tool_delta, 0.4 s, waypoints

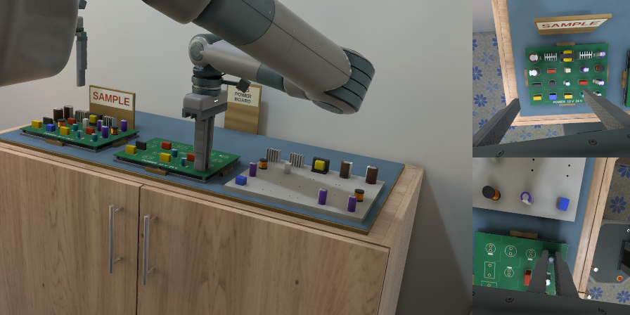R -47 400 1166, 0 100 0, -42 0 -91, 13. L -454 278 1425, 0 100 0, 94 0 -33, 128. Base. Camera 446, 2 31 95, 100 -8 0

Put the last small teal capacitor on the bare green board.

R500500500500500500522 L500500500500500500500 B500500500
